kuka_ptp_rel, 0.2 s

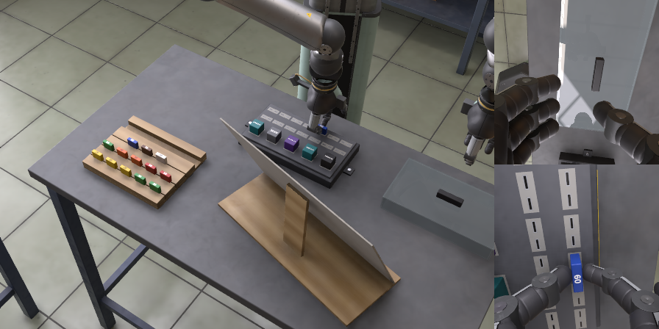R joints 79 18 -110 102 -68 -10 20, 408 -46 918, -8 3 -100, -88 47 8, 7, tips 0 -13 143, 23 84 143, 0 12 146, -23 80 145. L joints 104 33 -123 82 -70 16 -70, 588 278 1055, -6 3 -100, 89 -45 -7, 29, tips 0 24 145, 23 -23 147, 0 -23 147, -23 -23 147. Torso joints 890. Base. Camera 1553 -99 2075, -65 -8 -76, -11 99 -1

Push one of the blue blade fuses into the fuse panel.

R: PTP_REL {A1 1.01, A2 0.30, A3 0.83, A4 1.23, A5 -1.11, A6 0.73, A7 0.97}
R: GRIP(12.5)
R: SET_thumb({thumb_x 0.0, thumb_y -1.5, thumb_z 0.1})
R: SET_index({index_x 0.0, index_y 1.8, index_z -1.7})
R: SET_middle({middle_x 0.0, middle_y 2.0, middle_z 0.0})
R: SET_ring({ring_x 0.0, ring_y 2.2, ring_z -1.1})
L: PTP_REL {A1 -0.03, A2 -0.02, A3 -0.01, A4 -0.06, A5 0.02, A6 0.01, A7 -0.03}
L: GRIP(29.8)
